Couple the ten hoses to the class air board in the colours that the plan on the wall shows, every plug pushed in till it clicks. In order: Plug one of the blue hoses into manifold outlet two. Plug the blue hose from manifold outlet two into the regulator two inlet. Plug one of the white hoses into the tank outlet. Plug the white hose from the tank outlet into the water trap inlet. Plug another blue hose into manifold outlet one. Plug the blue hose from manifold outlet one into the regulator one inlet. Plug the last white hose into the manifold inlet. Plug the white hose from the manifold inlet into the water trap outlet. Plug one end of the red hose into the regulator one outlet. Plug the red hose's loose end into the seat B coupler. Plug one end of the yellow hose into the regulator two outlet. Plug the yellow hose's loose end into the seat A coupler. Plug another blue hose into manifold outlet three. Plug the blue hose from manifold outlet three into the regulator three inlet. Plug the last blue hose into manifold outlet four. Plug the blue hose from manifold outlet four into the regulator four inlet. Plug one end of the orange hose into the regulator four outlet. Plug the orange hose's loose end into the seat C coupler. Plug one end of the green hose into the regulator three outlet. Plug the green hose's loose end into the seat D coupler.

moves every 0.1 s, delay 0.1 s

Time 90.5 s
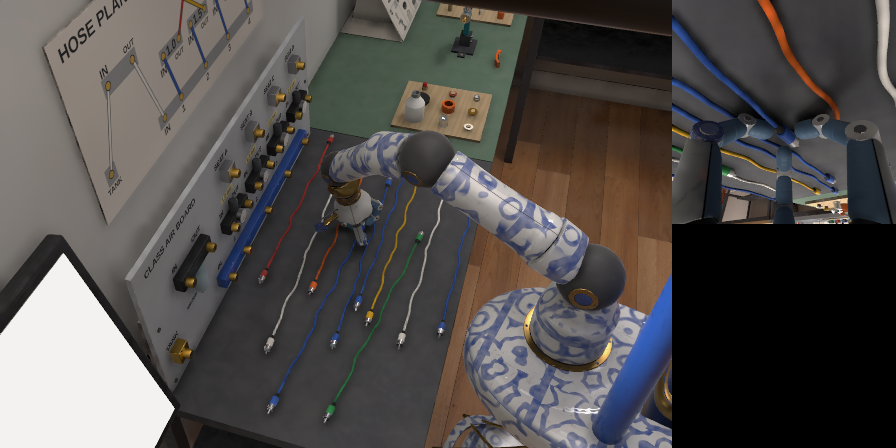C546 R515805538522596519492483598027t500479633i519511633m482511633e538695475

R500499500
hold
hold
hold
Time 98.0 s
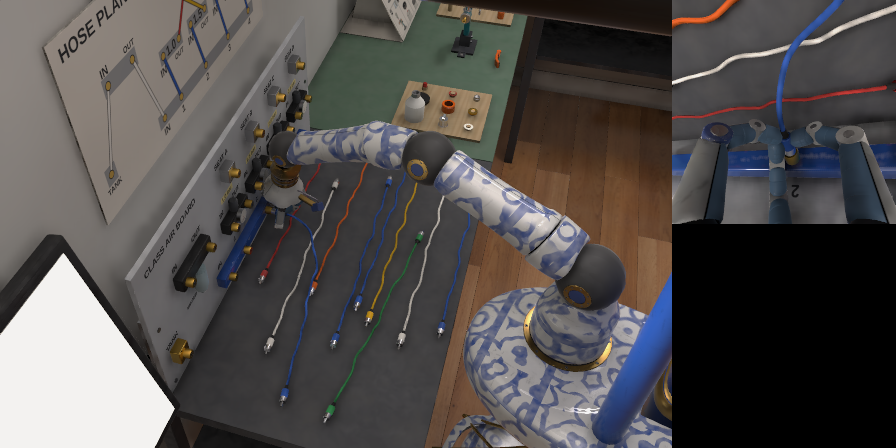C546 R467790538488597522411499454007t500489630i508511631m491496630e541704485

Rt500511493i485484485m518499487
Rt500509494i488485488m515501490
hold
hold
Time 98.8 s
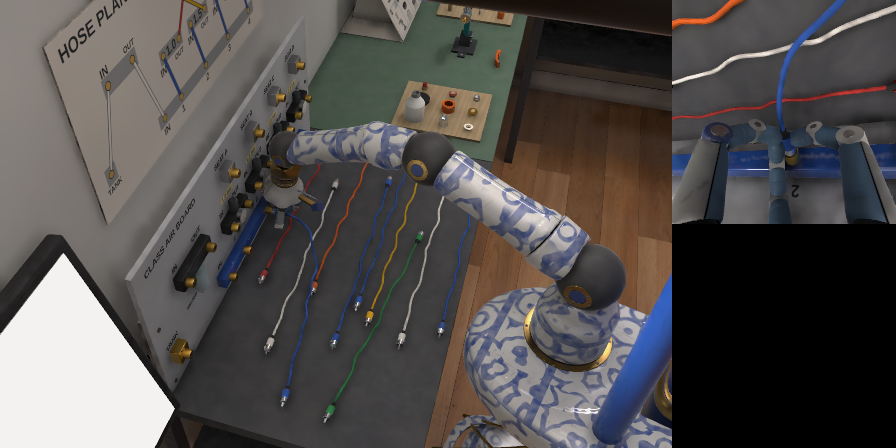C546 R468790538488597522411500454007t500489630i508511631m491496630e541704485

Rt500499500i501500500m500501500
R499500500t500499500i501500500m499501500
Rt500498499i501500499m499501499
Rt500498499i502501499m498502499
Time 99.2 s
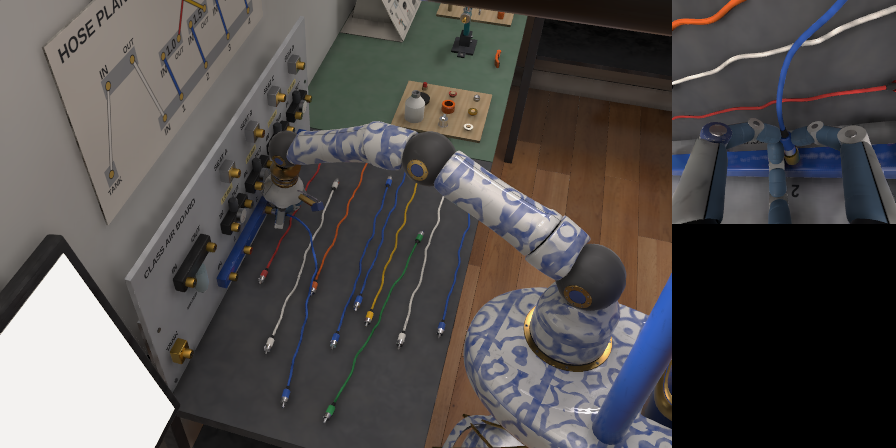C546 R468790538488597522411500454010t500487631i510512632m489496630e541704485

Rt500493501i507502500m492508501
R500499500i510502501m488511502
Rt500494502i508499501m488512503
Ri503498501m489513503
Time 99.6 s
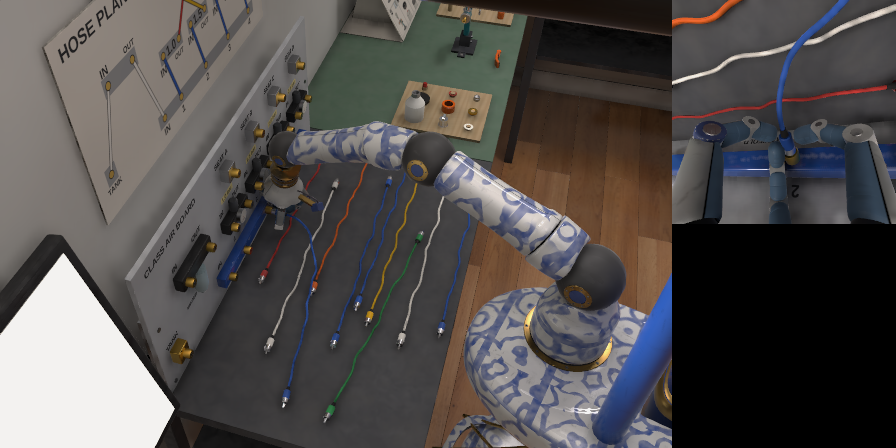C546 R468790538488597522411500454022t500481632i517513632m484501629e541703485

Rm490513504
Rm491514505
Ri500499500m492514505
R498502500m493515506
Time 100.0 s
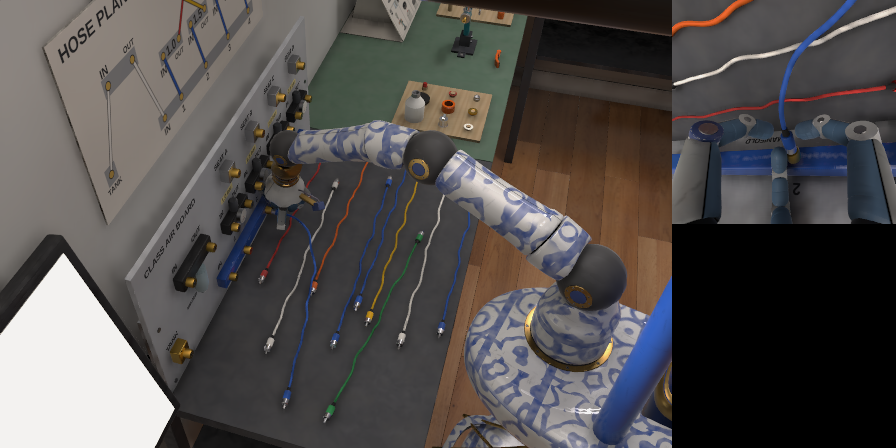C546 R468789538488597522411499454027t500479633i518511633m480506629e542703485

R500502499m495515506
R503501498m497514505
R505500497m498513505
R507495496m500511504
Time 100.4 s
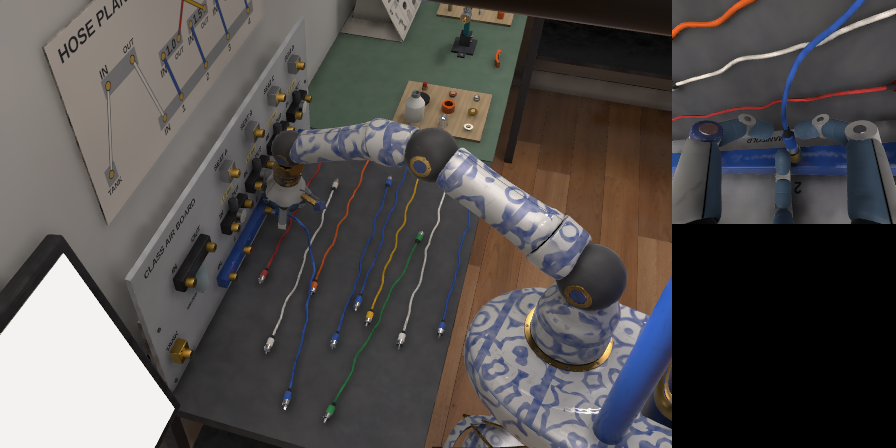C546 R469789538488597523411499454031t500479633i519511633m476514633e543700485

R510490495m503508503
R516489493m505505500
R523489490500499499500m506497498
R530487486500498499500m504490497
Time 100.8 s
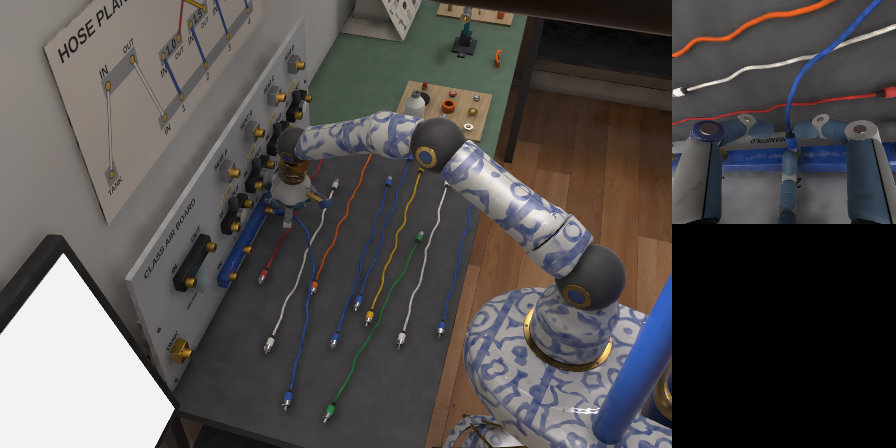C546 R474785536488597522411500454033t500479633i519511633m478522636e547690483

R533486476499494500500m503490497
R529487462498486501500m501492498
R521489450498480501500
R508493441497476501500
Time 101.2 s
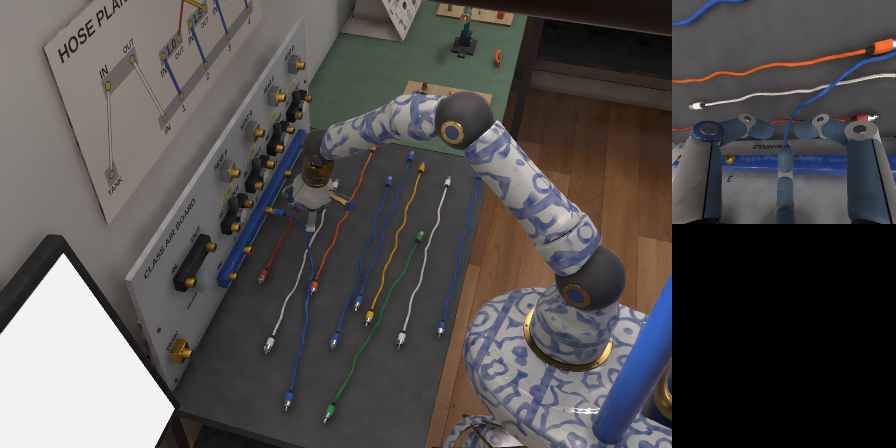C546 R485781526485597521416499445028t500479633i519511633m481512633e555677480

R498498438497475501500
R492501438496474502500
R490501438496474502500
R490501438496474501500
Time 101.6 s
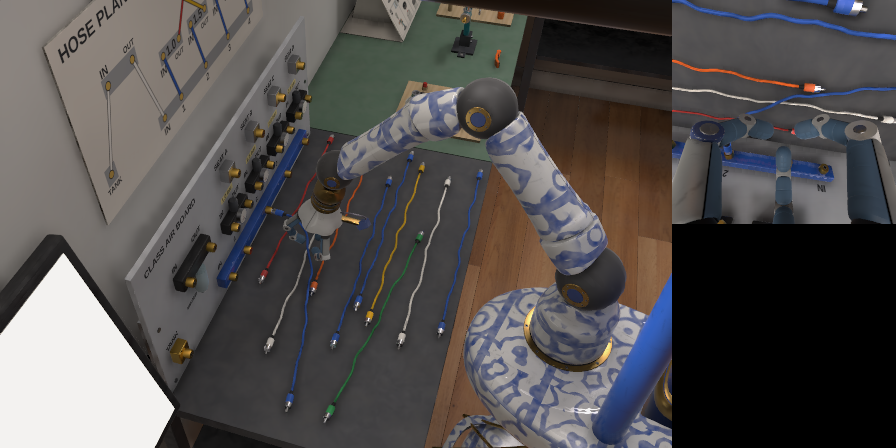C546 R485779501477597511441495420027t500479633i519511633m481511633e560668475

R489501437496475501500
R489501438496475501500
R489501438496474501500
R489501438496474500500
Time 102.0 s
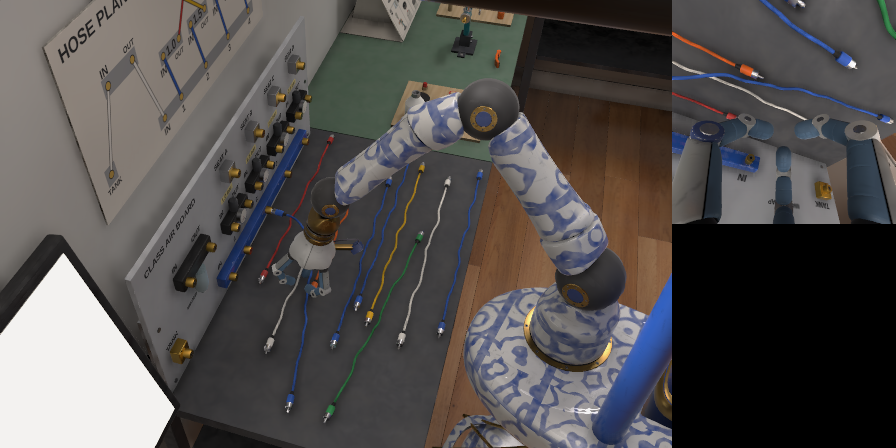C546 R480780471474596496478490403027t500479633i519511633m481511633e559668472

R489502439496475500500
R489503439496475500500
R490506441496477500500
R491515448497483500500
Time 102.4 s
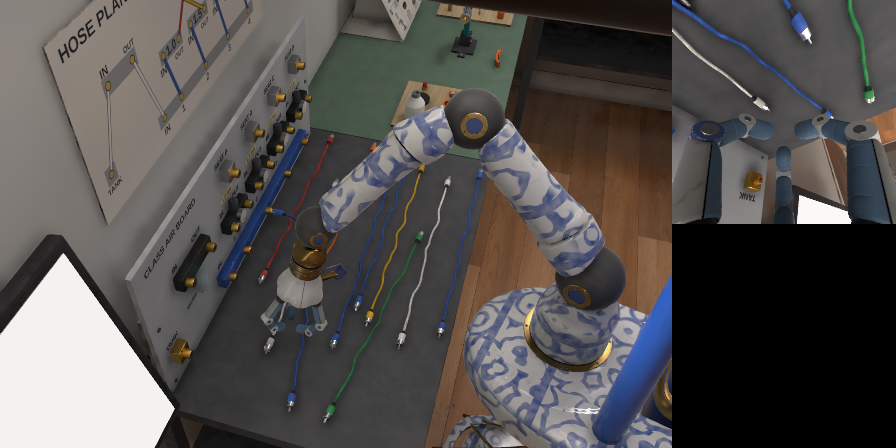C546 R475781445478596483514486402027t500479633i519511633m481511633e551674471

R493523457498490500500
R495530471
R498531485
R500528494
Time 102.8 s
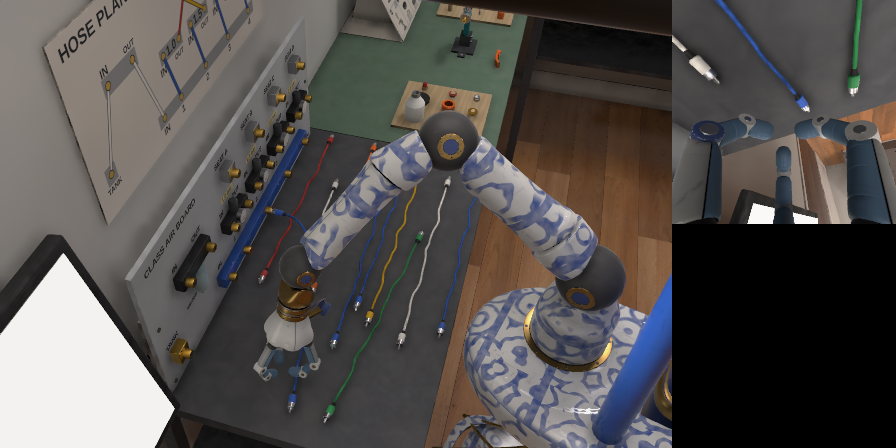C546 R472791429481596478527483405027t500479633i519511633m481511633e542682466

R500521499500500500500
R500511500
hold
hold
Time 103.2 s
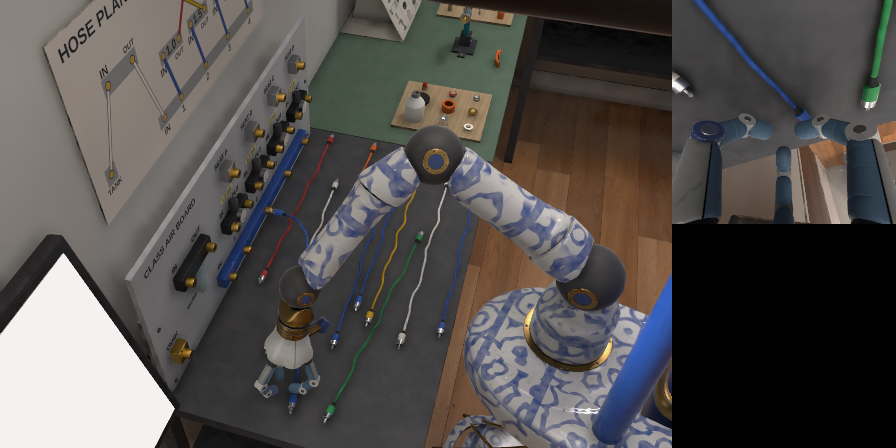C546 R472799428481596478527483405027t500479633i519511633m481511633e540685466

hold
R500500500
hold
hold
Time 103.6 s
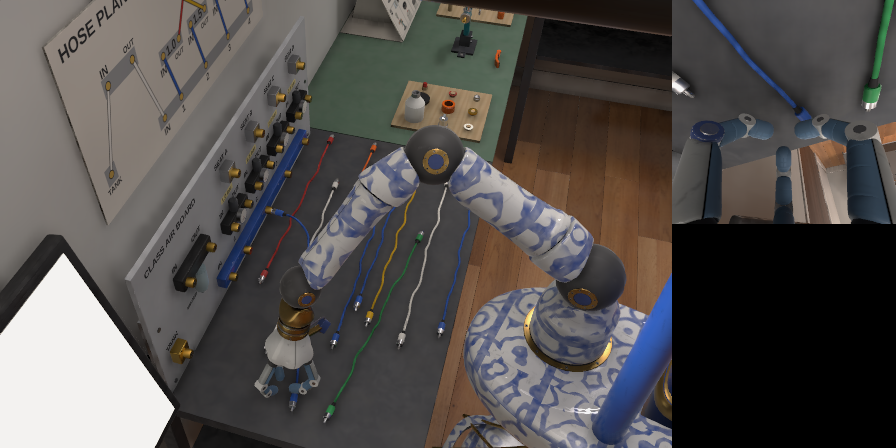C546 R472799428481596478527483405027t500479633i519511633m481511633e540685466

hold
hold
hold
hold
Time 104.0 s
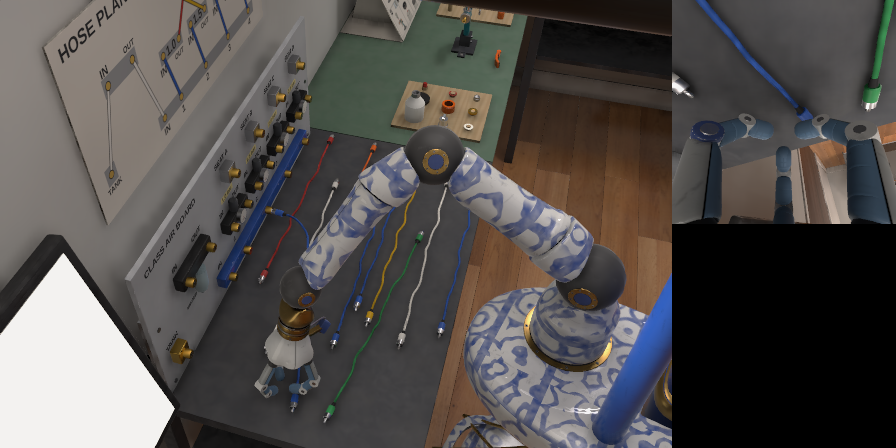C546 R472799428481596478527483405027t500479633i519511633m481511633e540685466

hold
hold
hold
hold
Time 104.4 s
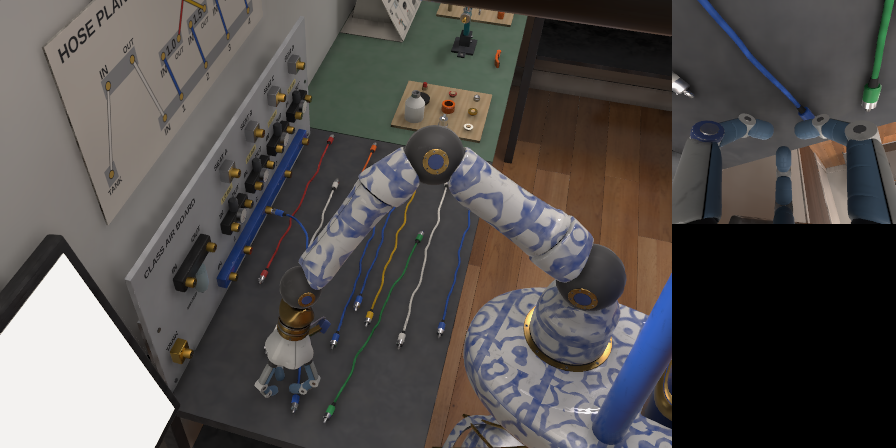C546 R472799428481596478527483405027t500479633i519511633m481511633e540685466

hold
hold
hold
hold
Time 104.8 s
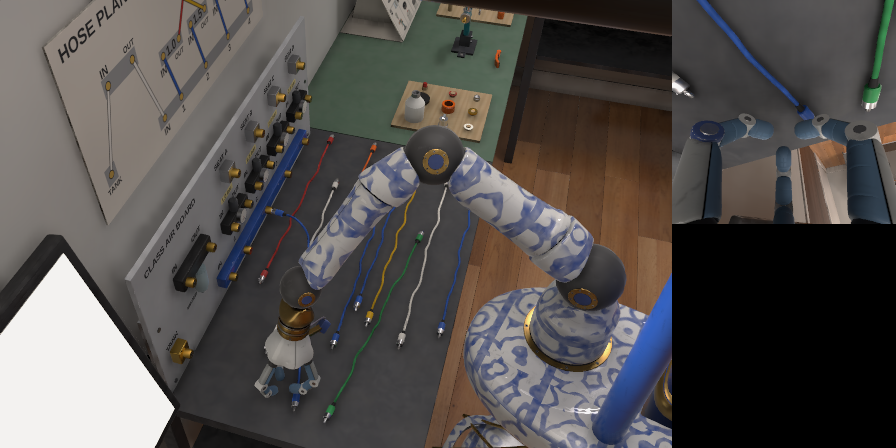C546 R472799428481596478527483405027t500479633i519511633m481511633e540685466

hold
hold
hold
R502500500
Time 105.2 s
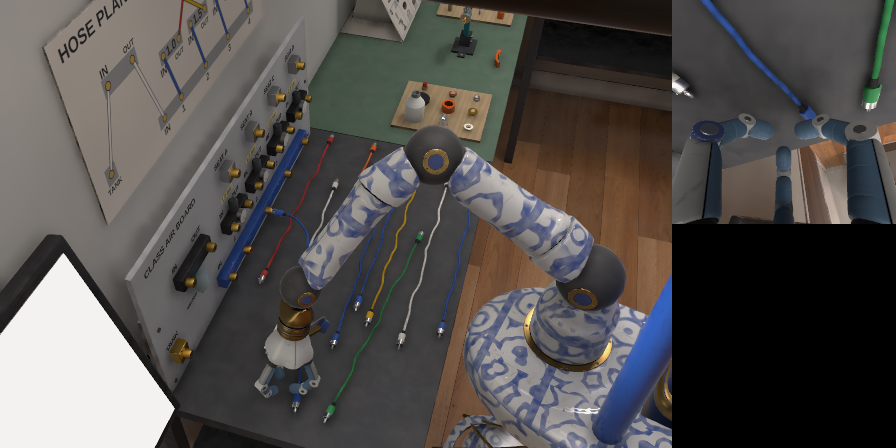C546 R472799428481596478527483405027t500479633i519511633m481511633e540685466

R504501499500499500500
R505501498500498500500
R505501497
R505501498500499500500
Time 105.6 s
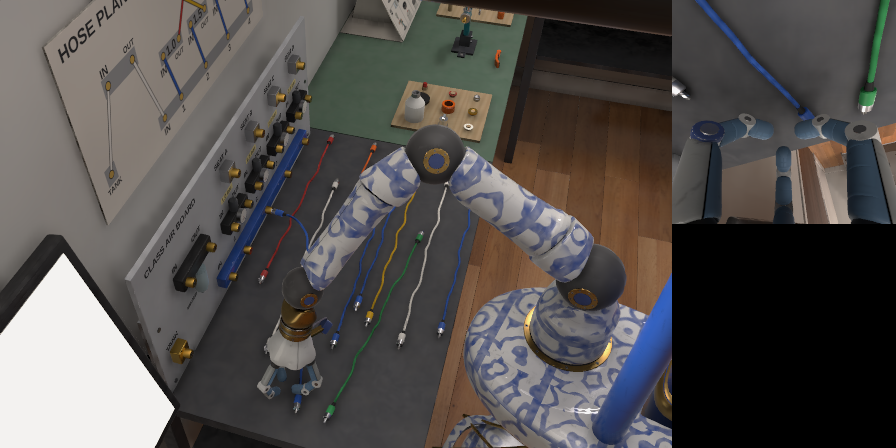C546 R473799428481596477528483406027t500479633i519511633m481511633e540685466

R506502498500498500500
R506502498
R506501498500498500500
R505501498
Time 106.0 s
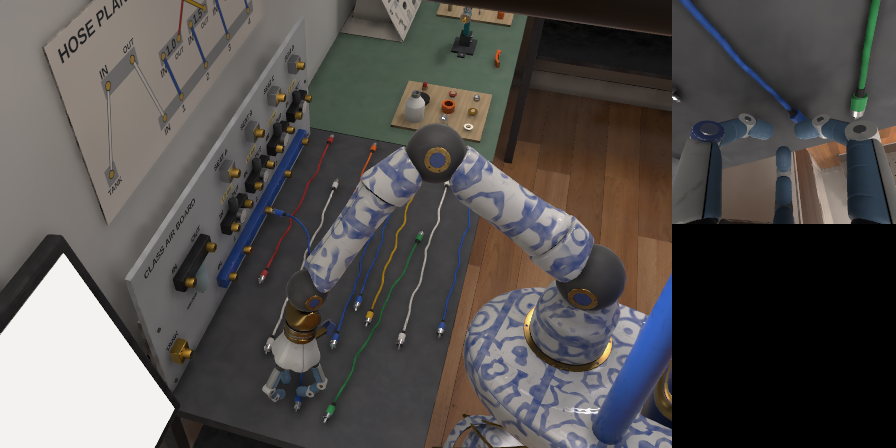C546 R476800427482596477530483406027t500479633i519511633m481511633e541684466

R505501498500498500500
R505501497
R505501497500499500500
R505501498500498500500
